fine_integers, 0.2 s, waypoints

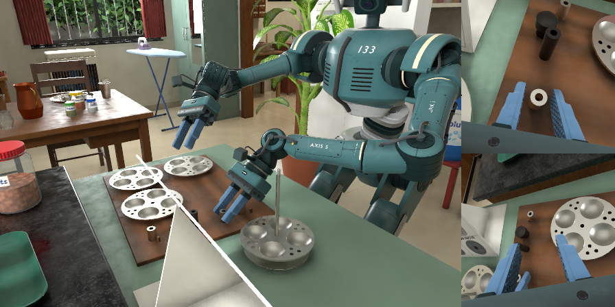R 644 -34 980, 66 33 -68, 19 -94 -27, 45. L 609 87 832, 72 -4 -70, -5 -100 0, 33. Base. Camera 953 691 1270, -48 -79 -38, -85 53 -3
64418,-3379,97954,-26103,-1069,-10393,4464,60897,8689,83173,28735,-724,12177,3255,0,0,0

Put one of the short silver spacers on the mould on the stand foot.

64398,-3306,97983,-26091,-991,-10318,4463,60856,8665,82865,28698,-693,12188,0,-57,25,-4
